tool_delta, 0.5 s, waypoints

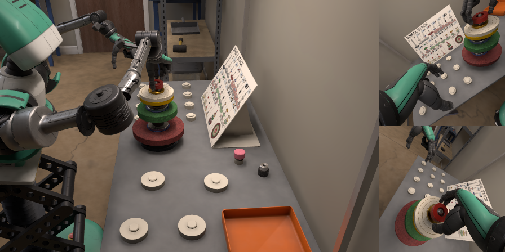R -118 540 1150, 1 100 -1, 20 1 98, 60, tips 15 9 124, 24 84 125, 6 84 126, -10 40 64, -22 40 57. L -268 575 1395, -1 99 -17, -100 0 5, 80, tips 15 1 124, 24 -94 125, 6 -95 125, -10 -40 66, -22 -39 59. Base. Camera 1574, 0 53 85, 100 0 0

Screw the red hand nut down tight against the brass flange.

R500501501499501373492t500506500i500494500m500494500r500500501l501499502 L500500500500500500499t500500500i500500500m500500500r500500500l500500500 B500500500
